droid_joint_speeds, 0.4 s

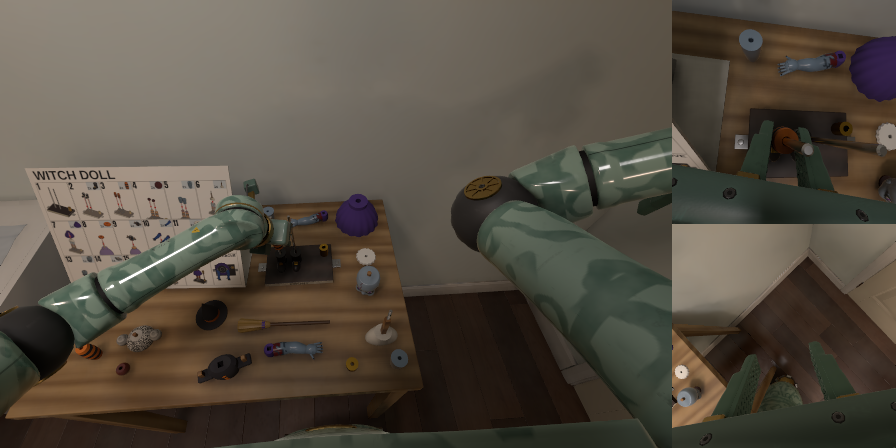R joints 69 -12 59 128 10 -162 -173, 353 -476 374, 28 -18 -94, -51 -86 1, 52. L joints 44 27 -63 93 49 -81 -108, 530 112 119, 48 -12 -87, -17 -98 4, 24. Torso joints 390. Base. Head -3 52. Camera 123 -4 680, 61 -4 -79, -6 -100 0

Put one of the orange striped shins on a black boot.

[0.00, 0.00, 0.00, 0.00, 0.00, 0.00, 0.00, 0.53, -0.05, -0.04, -0.05, -0.15, -0.12, 0.19, -0.06, 0.65, 0.000, 0.000, 0.000, 0.000, 0.00, 0.00]
